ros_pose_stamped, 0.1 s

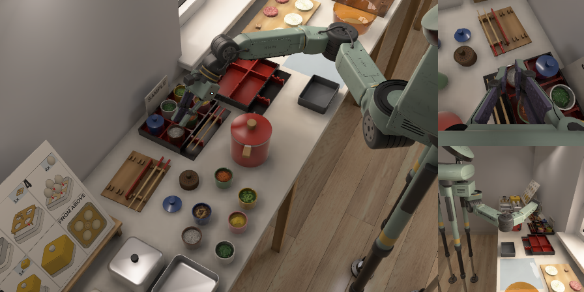R 775 161 109, 20 66 -72, 96 -30 0, 13. Base. Camera 158 936 1247, 32 -52 -79, -84 -54 1
pose: {position: {x: 0.7751, y: 0.1615, z: 0.1091}, orientation: {x: -0.747, y: -0.550, z: -0.299, w: 0.222}}
gripper: {position: 0.0130}
base: {forward: 0.0000, left: 0.0000, turn_left: 0.000}

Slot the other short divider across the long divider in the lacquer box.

pose: {position: {x: 0.7819, y: 0.2049, z: 0.1091}, orientation: {x: -0.699, y: -0.610, z: -0.279, w: 0.246}}
base: {forward: -0.0002, left: 0.0002, turn_left: 0.000}
